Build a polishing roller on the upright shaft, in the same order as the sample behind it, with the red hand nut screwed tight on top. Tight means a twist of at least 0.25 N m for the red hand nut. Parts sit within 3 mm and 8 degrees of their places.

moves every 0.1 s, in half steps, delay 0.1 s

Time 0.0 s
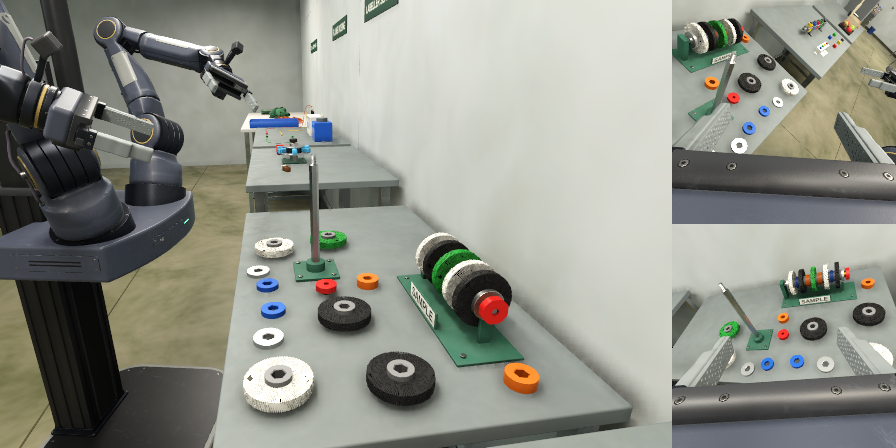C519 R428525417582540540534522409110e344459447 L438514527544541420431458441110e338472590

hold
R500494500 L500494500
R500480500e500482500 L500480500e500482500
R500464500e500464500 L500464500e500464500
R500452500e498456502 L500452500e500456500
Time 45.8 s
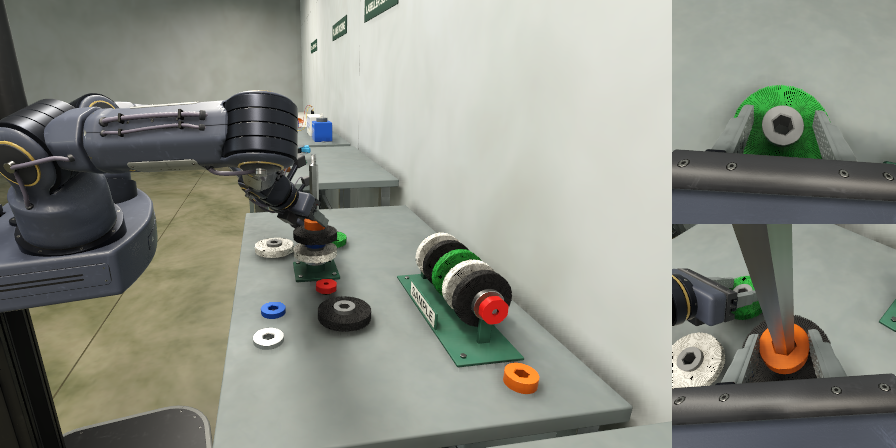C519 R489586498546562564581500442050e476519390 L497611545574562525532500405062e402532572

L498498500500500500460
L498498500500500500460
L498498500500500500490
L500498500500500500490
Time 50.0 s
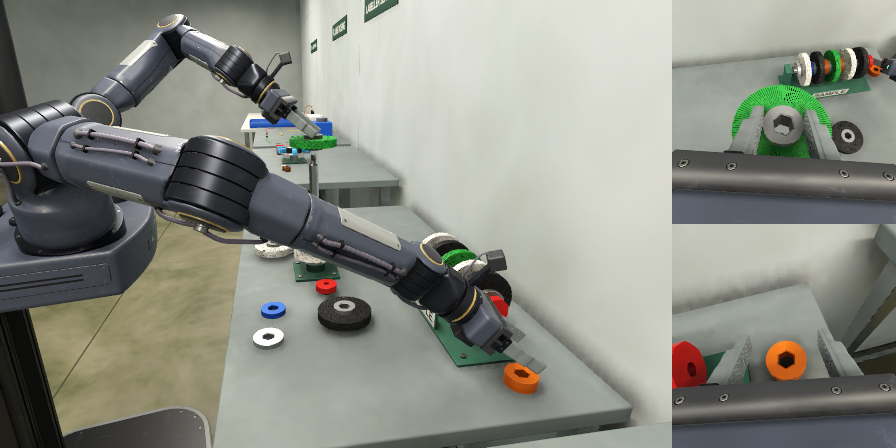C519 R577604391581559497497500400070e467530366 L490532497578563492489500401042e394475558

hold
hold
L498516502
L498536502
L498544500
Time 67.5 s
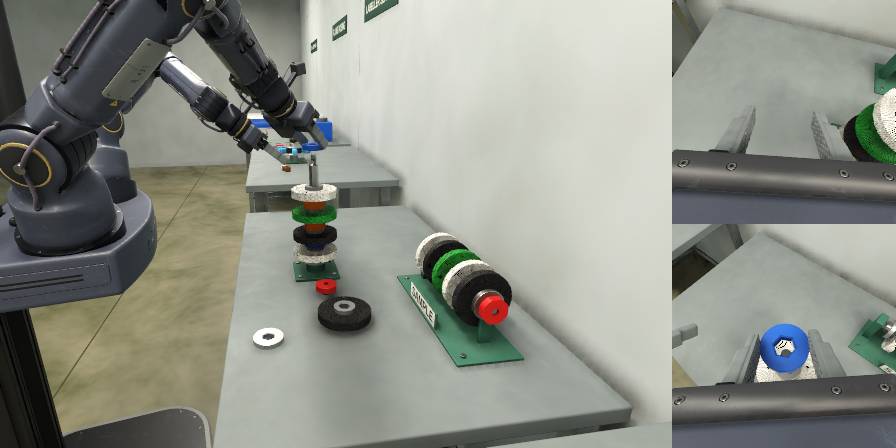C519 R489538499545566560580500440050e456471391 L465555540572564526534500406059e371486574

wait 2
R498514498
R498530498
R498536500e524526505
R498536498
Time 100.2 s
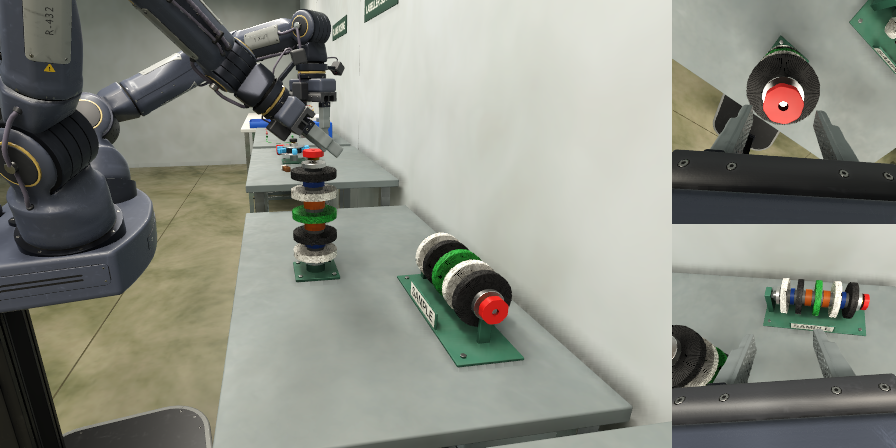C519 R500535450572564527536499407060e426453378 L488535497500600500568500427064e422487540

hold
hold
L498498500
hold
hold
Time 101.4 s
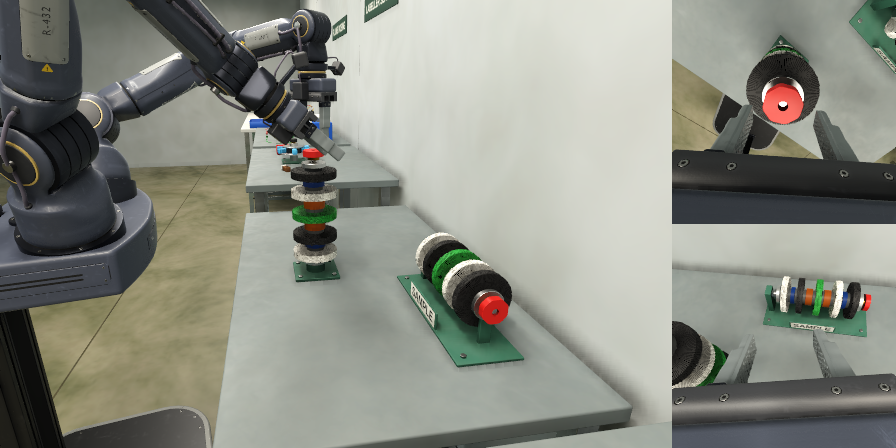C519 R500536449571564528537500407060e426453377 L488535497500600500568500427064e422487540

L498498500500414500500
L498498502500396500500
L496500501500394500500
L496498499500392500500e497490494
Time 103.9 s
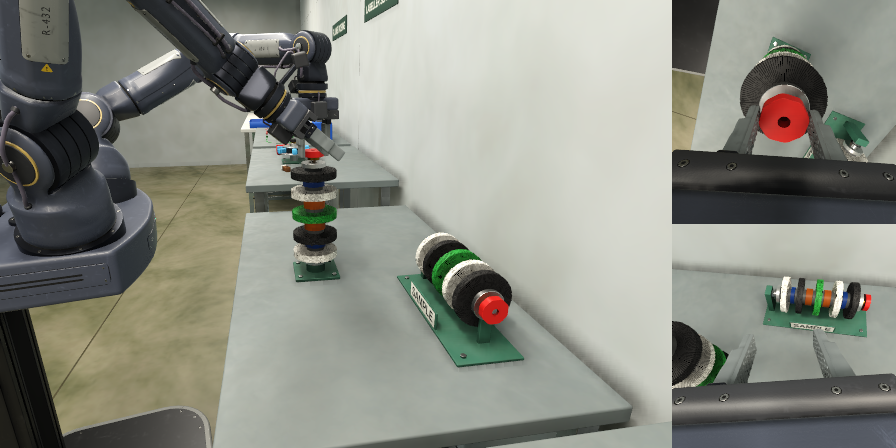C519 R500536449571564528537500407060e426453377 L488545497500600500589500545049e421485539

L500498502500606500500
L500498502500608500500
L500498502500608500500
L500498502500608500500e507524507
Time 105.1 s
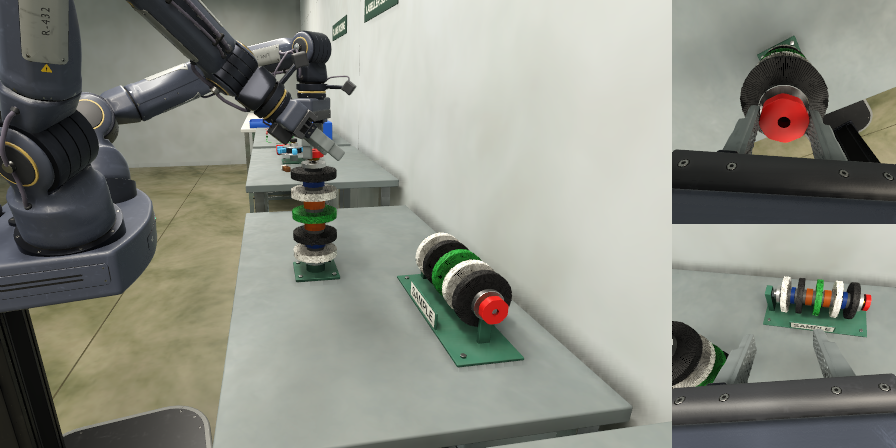C519 R500536449571564528537500407060e426453377 L487545497500600500455500411049e425495543

L500498498498608500500
L500498498498608500500e506518503
L500498498498608500500
L500498498498608500500
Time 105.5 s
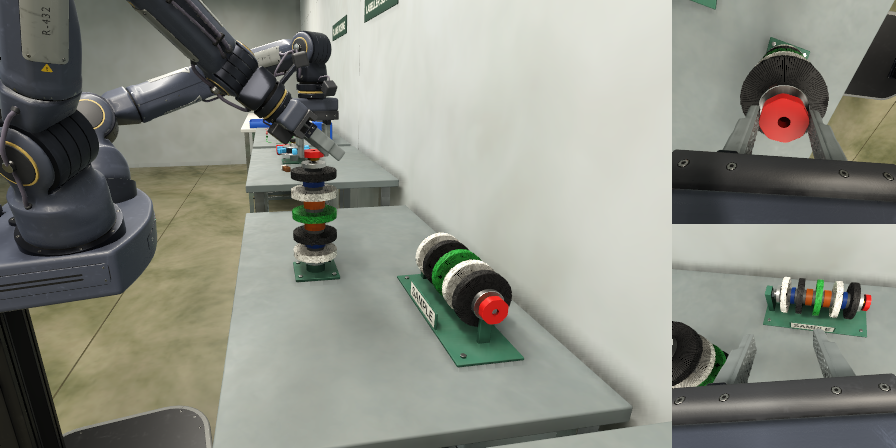C519 R500536449571564528537500407060e426453377 L487545497500600501404500471049e426498544

L500498498498610500500
L500498498498610500500
L498498498500608500500e506518499
L498498498500606500500
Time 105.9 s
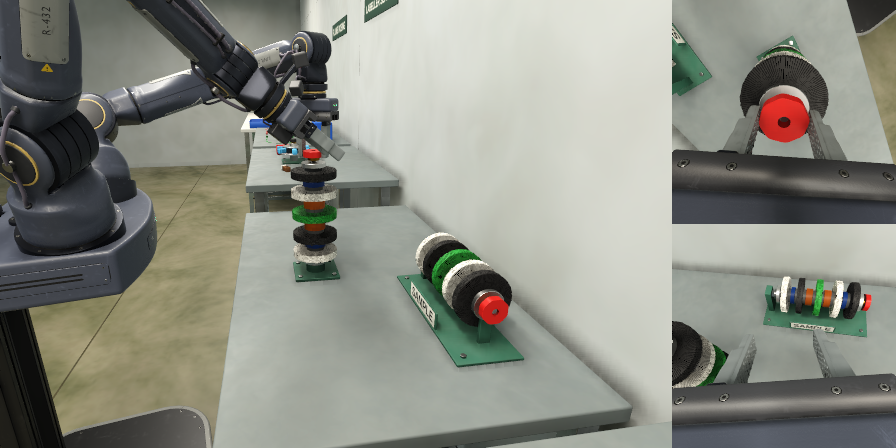C519 R500536449571564528537500407060e426453377 L488545497500600500413500549049e426500544

L498498498500610500500e500496498
L498498498500610500500
L498498500500608500500
L498498500500606500500
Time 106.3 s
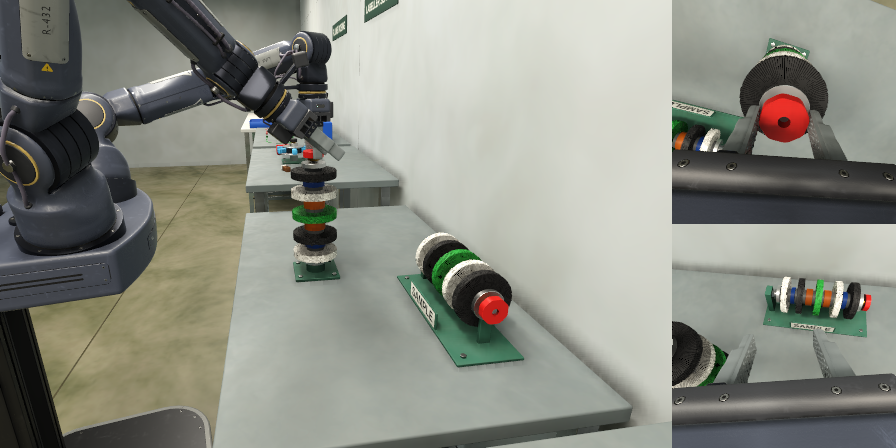C519 R500536449571564528537500407060e426453377 L488545497500600500475500597049e426501544

L498498500500588500500
L498498500500570500500
L498498500500560500500e508522497
L498498500500550500500e517552496
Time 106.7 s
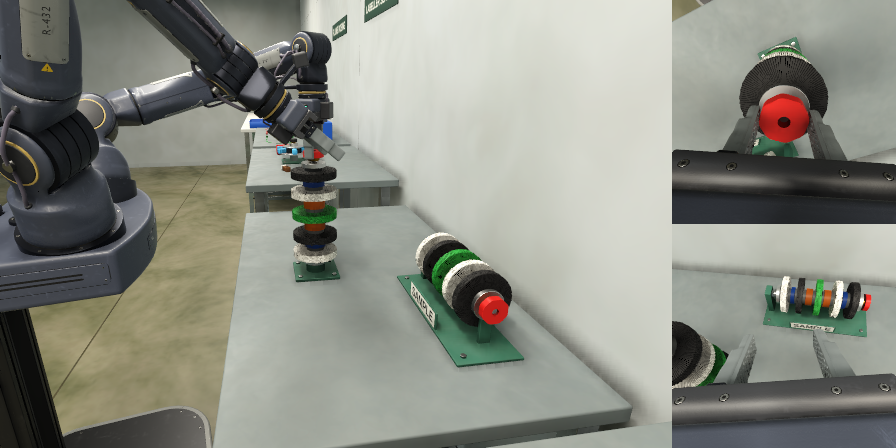C519 R500536449571564528537500407060e426453377 L488545497500600500536500593049e427502544

L498498502500526500500
L498498502500508500500
hold
hold
L498498502500500500513
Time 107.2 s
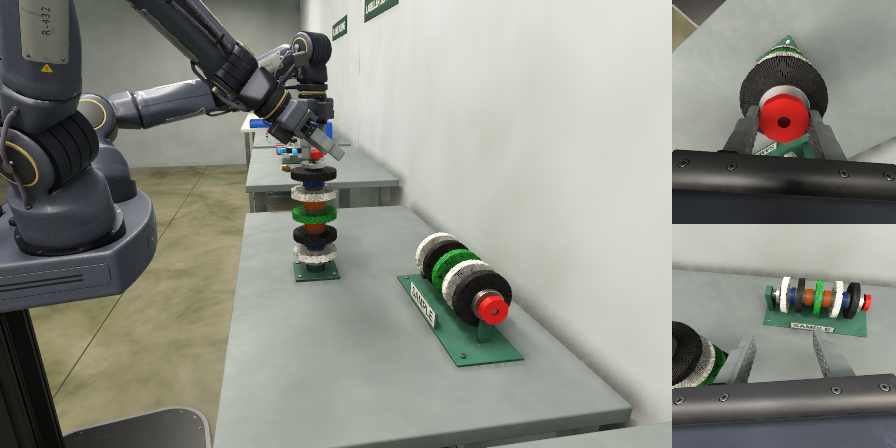C519 R500536449571564528537500407060e426453377 L488545497500600500552500586049e429509544

hold
hold
hold
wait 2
L498498498500482500500
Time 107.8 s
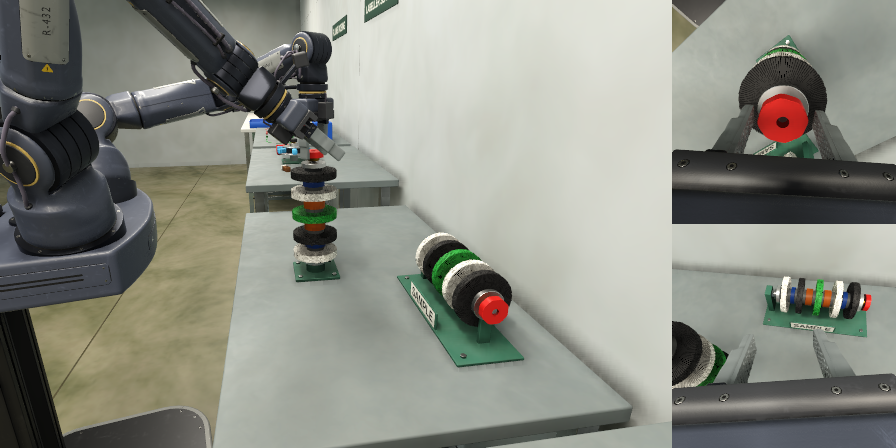C519 R500536449571564528537500407060e426453377 L488545497500600500552500586062e429509544

L498498498500440500500e490466501
L498498500500404500500e486456502
L496498501500390500500
L496500499500386500500
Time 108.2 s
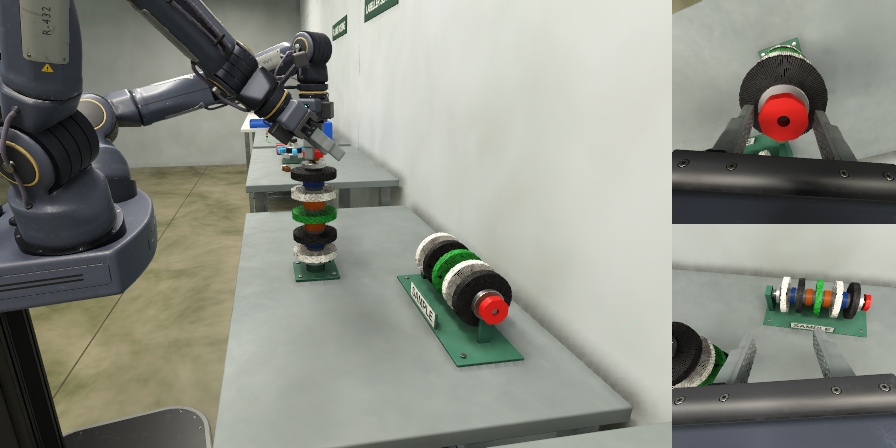C519 R500536449571564528537500407060e426453377 L488545497500600500515500599062e427503544

L498498500500386500500
L498498500500390500500
L498498500500388500500
L498498500500388500500
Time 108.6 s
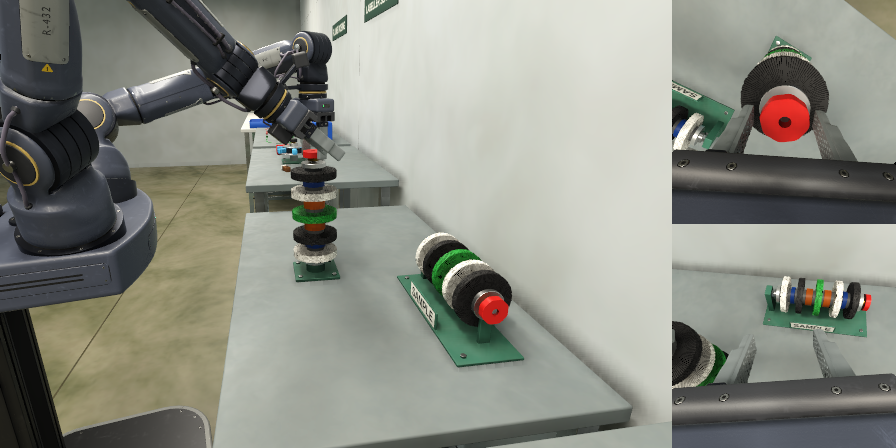C519 R500536449571564528537500407060e426453377 L488545497500600500437500577062e426500544

L498498502500386500500e498494500
L498498500500386498500
L496500499500388500500
L496498499500390500500
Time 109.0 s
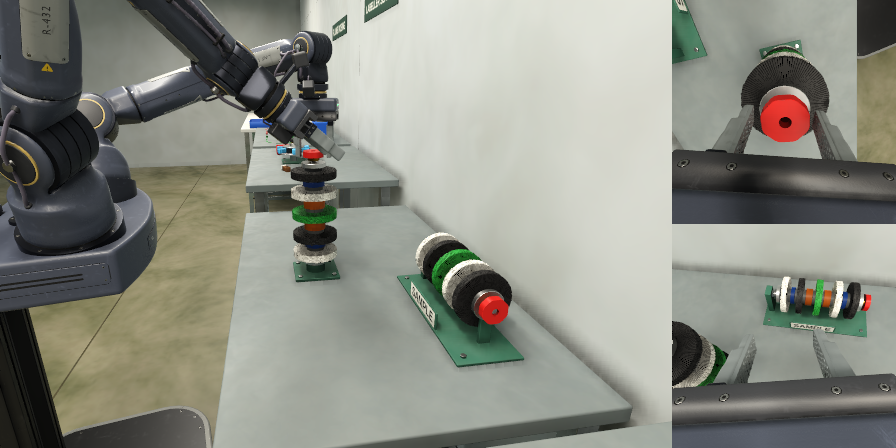C519 R500536449571564528537500407060e426453377 L488545497500600500400500503062e425497543

L498498500500388500500
L498498500500388498500e496490497
L498498502500390498500
L498500502500386500500
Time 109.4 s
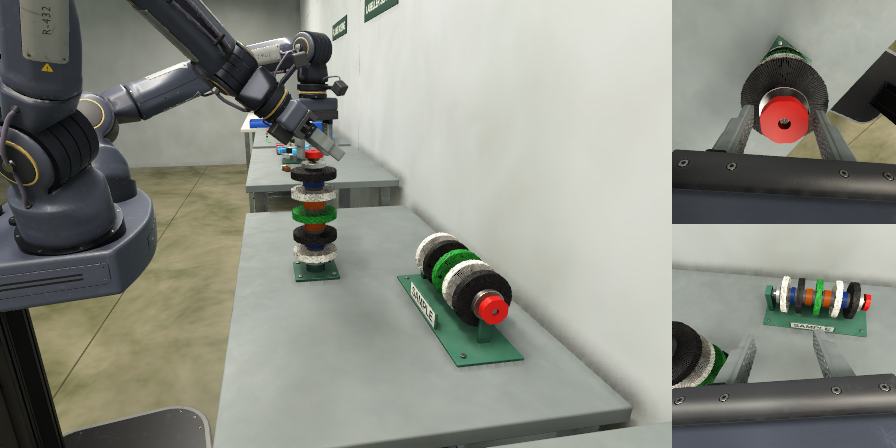C519 R500536449571564528537500407060e426453377 L488545497500600500430500429062e424494543

L498498500500388500500
L498498500500388500500
L498498500500388500500
L498498500500388500500e497490496
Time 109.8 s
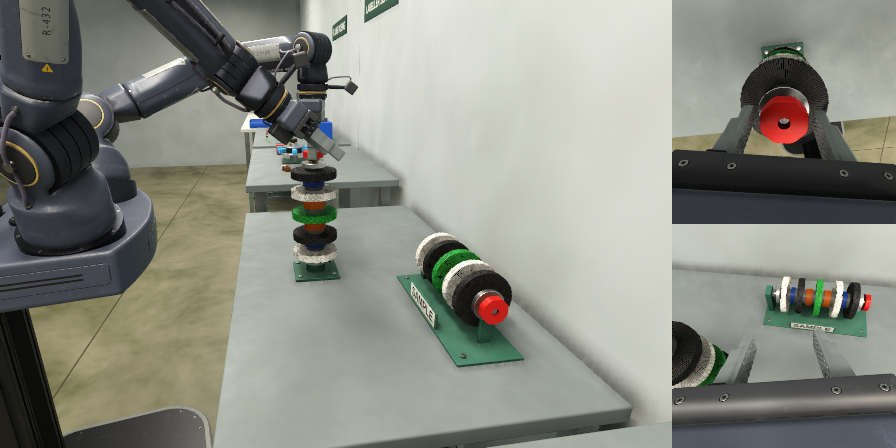C519 R500536449571564528537500407060e426453377 L488545497500600500506500400062e423490541

L496498499500386500500
L496500501500388500500
L498498500500388500500
L498498500500388500500
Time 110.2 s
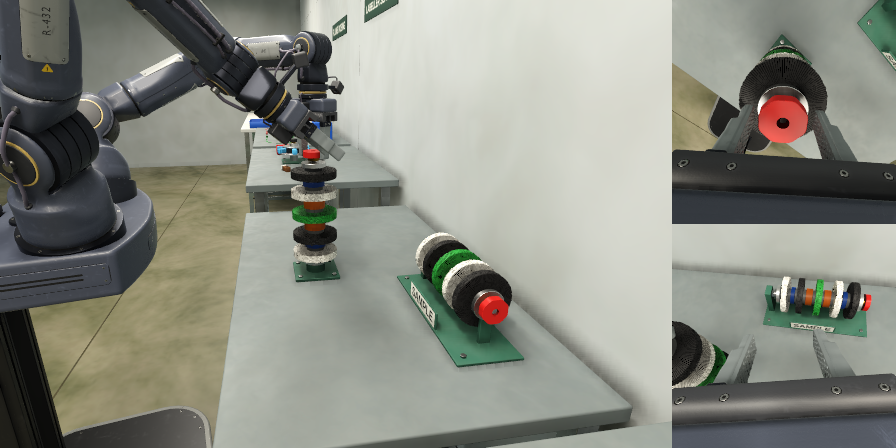C519 R500536449571564528537500407060e426453377 L488545497500600500578500438062e422487540

L498498500500386500500
L498498502500388500500e497486492
L498498500500388500500
L498500500500400500500
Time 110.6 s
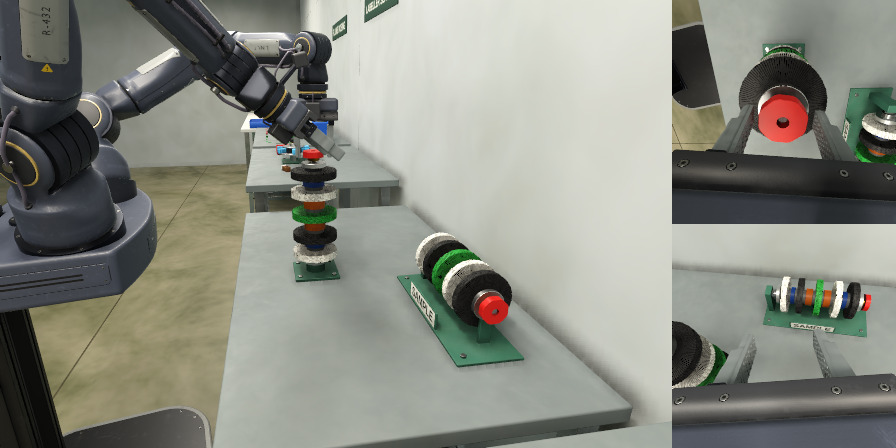C519 R500536449571564528537500407060e426453377 L488545497500600500599500516062e421483538

L496498499500430500500
L496498501500456500500
L498498500500466500500
L498498500500468500500
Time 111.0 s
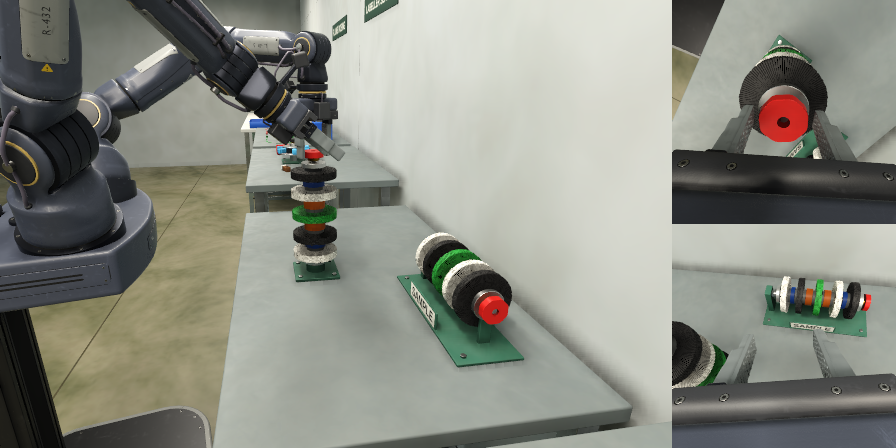C519 R500536449571564528537500407060e426453377 L488545497500600500575500566062e420480537

L498498500500468500500e498486486
L496500499500468500500e489458460
L498498500500476500500e486452450
L498496500500488498500
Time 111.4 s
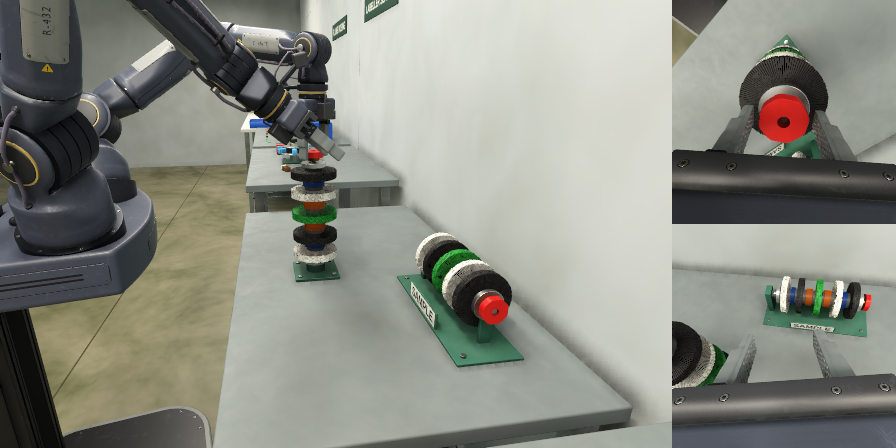C519 R500536449571564528537500407060e426453377 L488545497500600500559500580062e418475532

L498498502
L497500504500500500500
L498498502500500500460
L498498500500500500460
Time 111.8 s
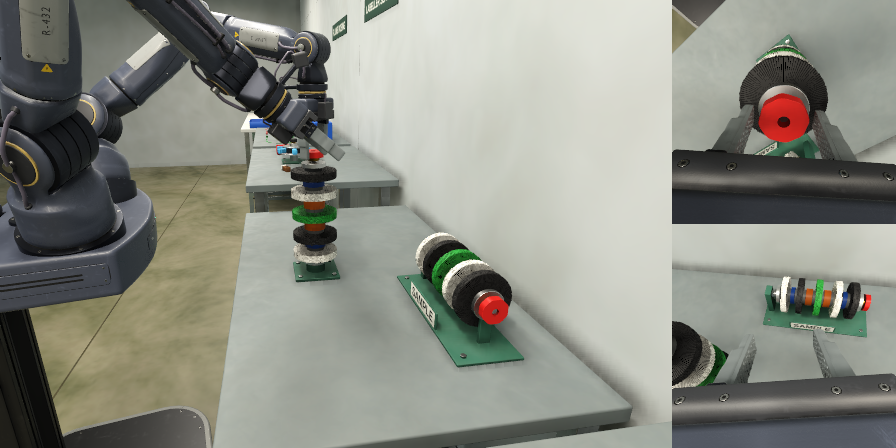C519 R500536449571564528537500407060e426453377 L488545497500600500552500585062e417472529

L498498500500500500460
hold
L498498500500500500460
L498498502500500500490
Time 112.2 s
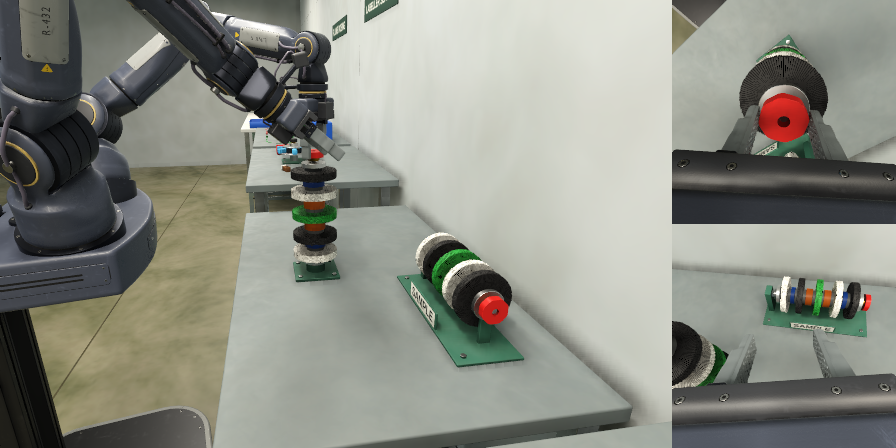C519 R500536449571564528537500407060e426453377 L488545497500600500552500585049e417472529

L498498502500526500490
L498498502500570500490
L498500502500600500500
L498500502500610500500
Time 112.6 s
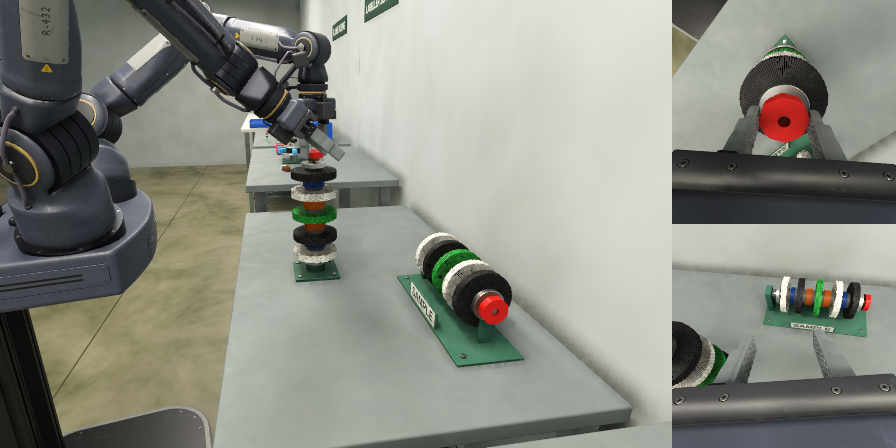C519 R500536449571564528537500407060e426453377 L488545497500600500571500570049e418473530

L498498502500612500500
L498498502500612500500
L500500502500614500500
L500500502500614500500
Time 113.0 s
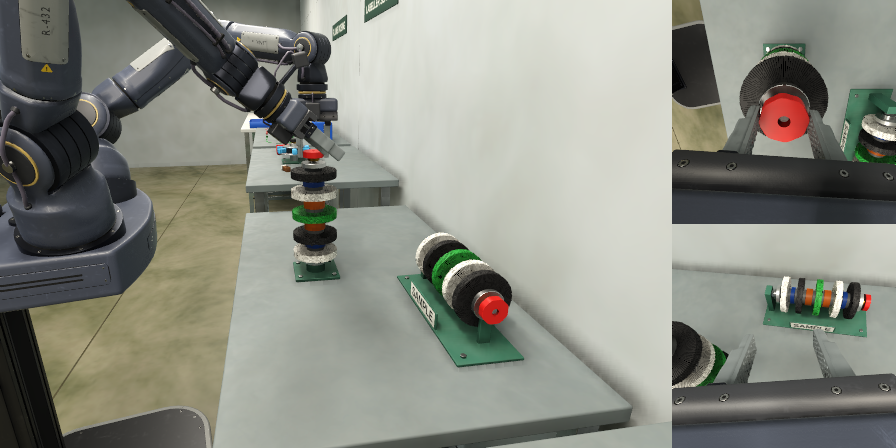C519 R500536449571564528537500407060e426453377 L487545497500600500600500496049e419476533

L500500502500612500500
L500500502500612500500
L502500502500614500500
L502500502500616500500
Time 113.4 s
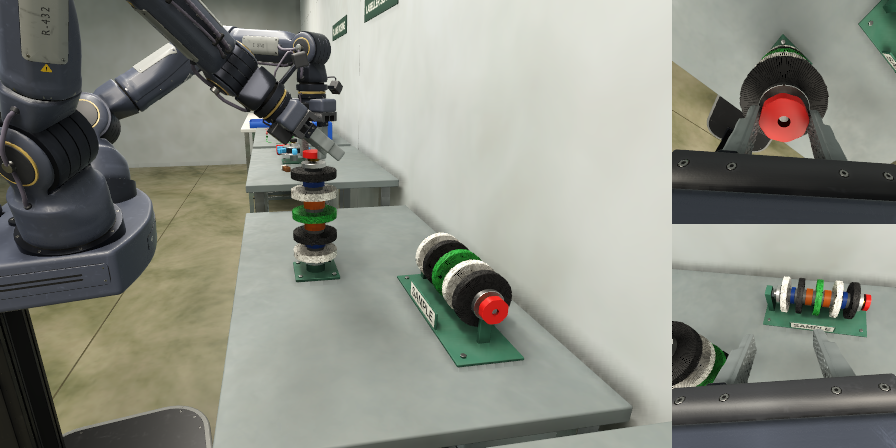C519 R500536449571564528537500407060e426453377 L487545497500600500564500424049e420480536

L502500502500614498500
L502498500498612498500
L502498500500610498500
L502498500498614498500
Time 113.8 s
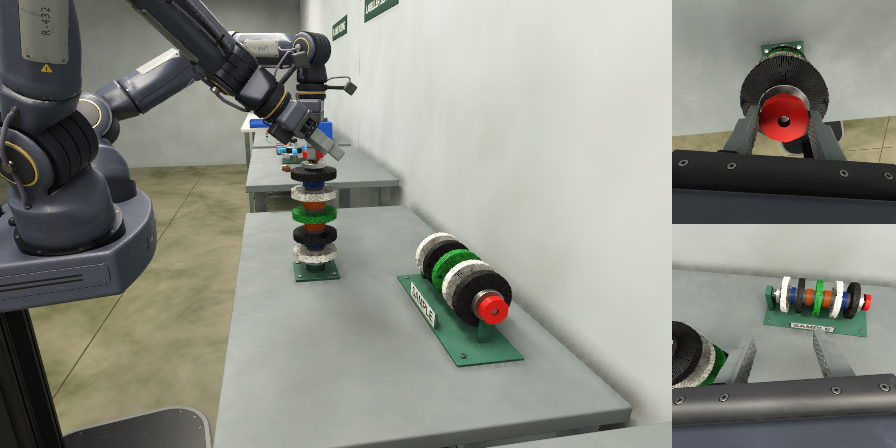C519 R500536449571564528537500407060e426453377 L487545497499600500486500401049e421484539

L502498500498614500500
L502498498498612500500
L502498498498612500500
L500498498498612500500
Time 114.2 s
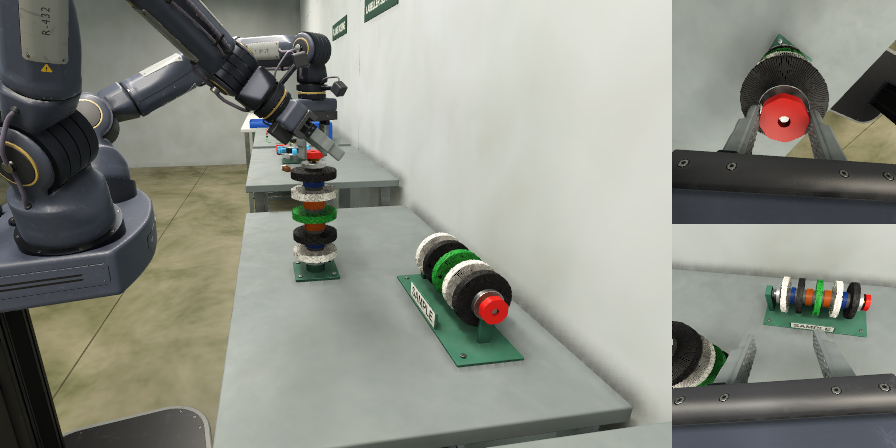C519 R500536449571564528537500407060e426453377 L487546497500600501417500444049e422488541

L500500498498614500500e509526509
L500498498498614500500
L500498498498614500500
L498498498500612500500
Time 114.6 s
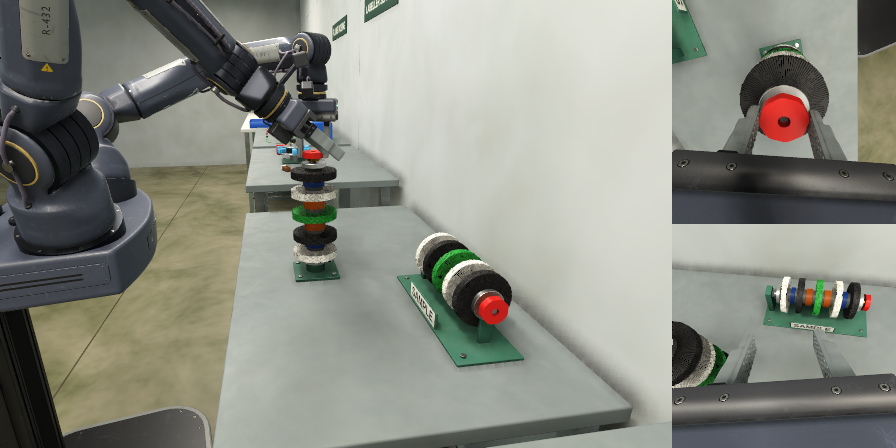C519 R500536449571564528537500407060e426453377 L488546497500600500403500525049e424492542

L498498498500614500500
L498498498500614500500
L498498498500614500500
L498498500500612500500
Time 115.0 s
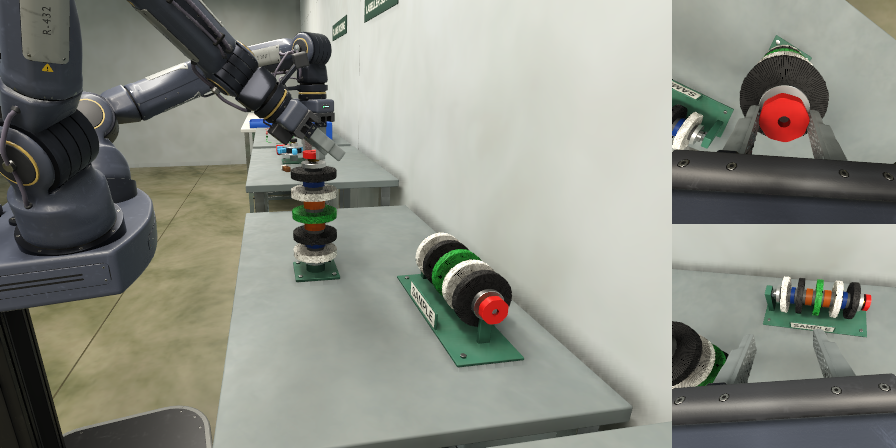C519 R500536449571564528537500407060e426453377 L488546497500600500453500588049e425495543

L498498500500596500500
L498498500500562500500e506516501
L498498500500544500500
L498498500500536500500
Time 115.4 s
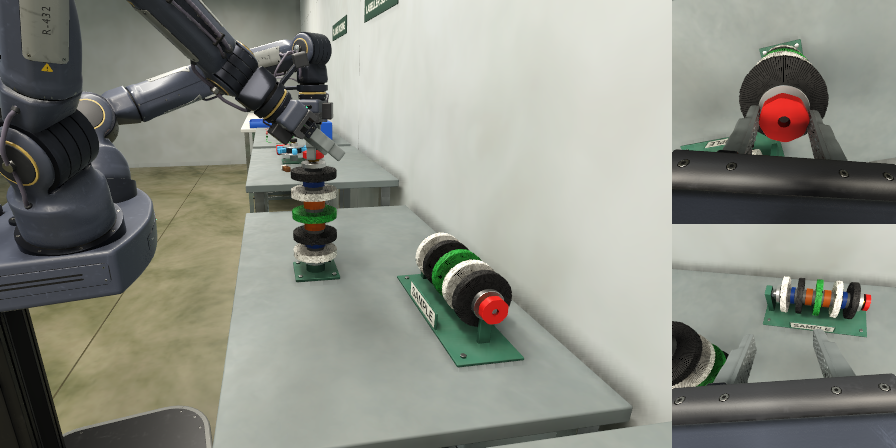C519 R500536449571564528537500407060e426453377 L488546497500600500518500598049e425498544

L498498500500534500500
L498498500500534500500e506516499
L498498500500532500500e520564501
L498498502500520500500e520568501
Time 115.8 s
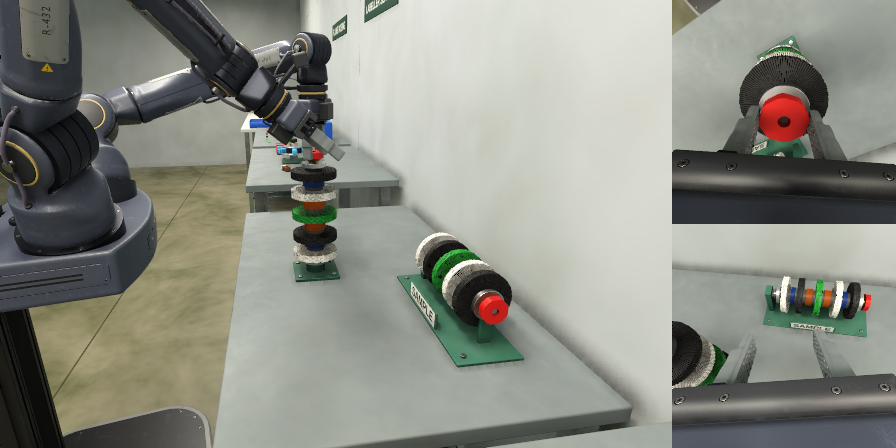C519 R500536449571564528537500407060e426453377 L488546497500600500543500590049e426500544

hold
hold
L498498502500500500513
hold
